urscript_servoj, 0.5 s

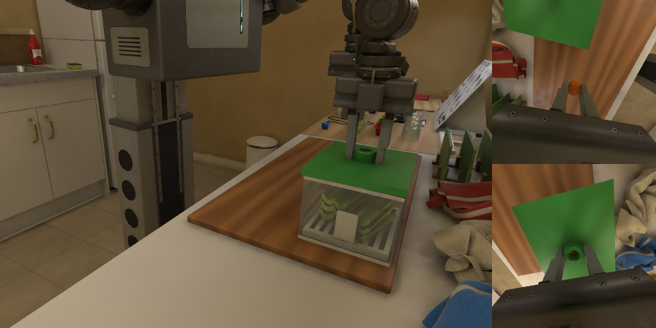R joints 106 10 -113 100 -68 12 84, 504 -86 150, 1 0 -100, 100 9 1, 36. L joints 112 9 -109 116 -67 12 111, 429 68 181, 1 0 -100, -100 -9 -1, 21. Torso joints 732. Base. Camera 631 -616 318, -53 77 -35, 82 57 3
servoj([1.8565, 0.1770, -1.9696, 1.7499, -1.1859, 0.2071, 1.4679]) # right
rq_move(172) # right
servoj([1.9491, 0.1589, -1.9072, 2.0307, -1.1640, 0.2124, 1.9381]) # left
rq_move(205) # left
set_torso([0.732])
set_base([0.000, 0.000, 0.0000])

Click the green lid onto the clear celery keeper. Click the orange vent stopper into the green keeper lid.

servoj([1.8287, 0.1721, -1.9805, 1.7275, -1.1769, 0.1988, 1.4514]) # right
rq_move(199) # right
servoj([1.9491, 0.1592, -1.9095, 2.0155, -1.1642, 0.2213, 1.9232]) # left
rq_move(227) # left
set_torso([0.730])
set_base([0.000, 0.000, 0.0002])
